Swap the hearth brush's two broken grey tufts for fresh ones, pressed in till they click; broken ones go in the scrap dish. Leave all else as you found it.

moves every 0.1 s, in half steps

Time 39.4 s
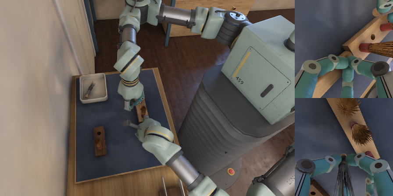C556 R495670357502600500567499426011t500487646i511506646m487507646e499607426 L509682337488581557486442580003t500513647i507503641m493504641e567635255

R388472514488502509500
R396484537474502513500m521490487
R403498564464500514500t500516491i478489485m522489486
R407508582459500516500
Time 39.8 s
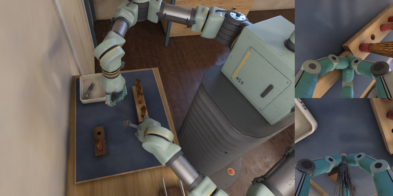C556 R475666360497599490567495426011t500487646i511506646m487507646e500607433 L509682337488581557486441580003t500513647i507503641m493504641e567635255

R406512591456500516500t500515492i479489486m521490487
R408514592456500516500
R412512585459500516500
R420510579463500513500
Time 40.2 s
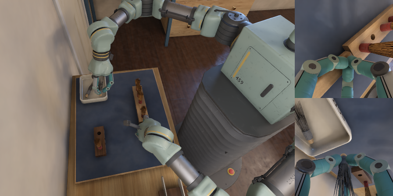C556 R459668374489594467568483429011t500487646i511506646m487507646e508614451 L509682337488581557486442580003t500513647i507503641m493504641e567635255

R437508561471500511500
R456506544479500509500
R475502523
R490500510494500503500
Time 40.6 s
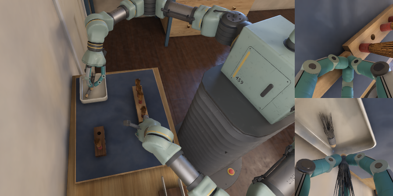C556 R451669383484587454569477432011t500487646i511506646m487507646e512618457 L509682337488581557486442580003t500513647i507503641m493504641e567635255

hold
hold
hold
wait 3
R502498497
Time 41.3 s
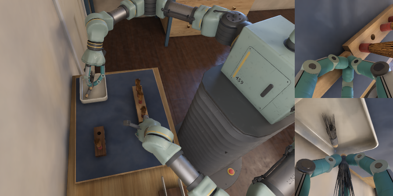C556 R450669383483587453569476432011t500487646i511506646m487507646e512618458 L509682337488581557486442580003t500513647i507503641m493504641e567635255

hold
hold
hold
Ri478490486
hold
